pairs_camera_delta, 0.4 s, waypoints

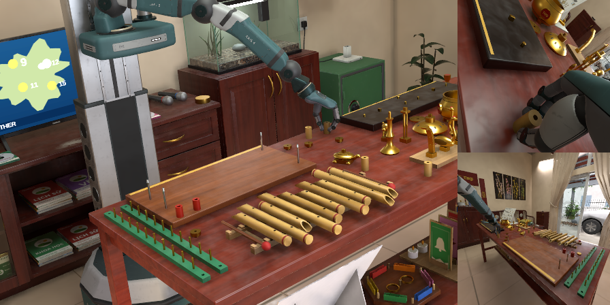R 341 -88 2228, 10 93 36, 96 0 -27, 13, tips 15 31 124, 24 61 125, 6 57 125. Base. Camera 1551, -10 -93 -36

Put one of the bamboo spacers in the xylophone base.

position x=-2 y=-24 z=-9 rotation rx=+0.1 ry=-0.1 rz=-0.1 grip=-13 thumb thumb_x=+1 thumb_y=+8 thumb_z=-2 index index_x=-1 index_y=-5 index_z=-2 middle middle_x=+0 middle_y=-3 middle_z=-2
